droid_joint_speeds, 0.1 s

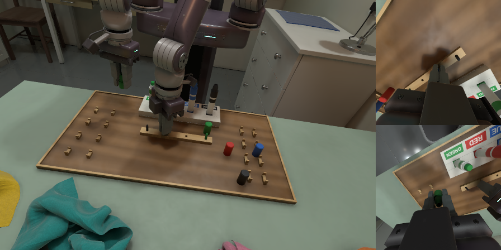R joints -4 23 27 104 -1 26 -163, 415 -165 130, 0 -1 -100, 22 98 -1, 21. L joints -26 50 26 67 0 36 -23, 490 -18 43, 0 -1 -100, -75 -66 0, 5. Torso joints 717. Base. Camera 941 51 465, -75 -1 -66, -12 99 12

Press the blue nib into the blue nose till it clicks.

[0.00, -0.01, 0.00, 0.01, 0.00, -0.01, 0.00, 1.00, 0.00, -0.28, -0.03, 0.16, 0.00, 0.15, 0.00, 1.00, 0.001, 0.000, 0.000, 0.00]
